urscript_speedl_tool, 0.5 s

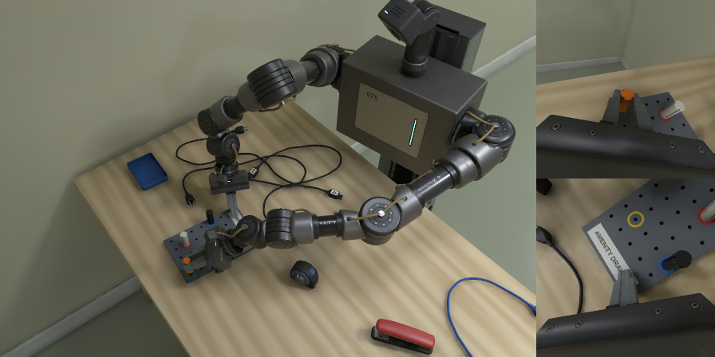R -144 1195 927, 9 86 -49, -98 0 -18, 0. L -250 1154 731, -86 51 -9, -11 -1 99, 18. Base. Camera 2003, -3 75 66, 100 4 0

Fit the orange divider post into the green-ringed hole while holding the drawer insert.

speedl(in_tool([-0.003, 0.001, 0.005, 0.00, 0.00, 0.00]), a=5) # right
rq_move(255) # right
speedl(in_tool([-0.006, 0.000, 0.004, 0.00, 0.00, 0.00]), a=5) # left
rq_move(255) # left
set_base([0.000, 0.000, 0.000])
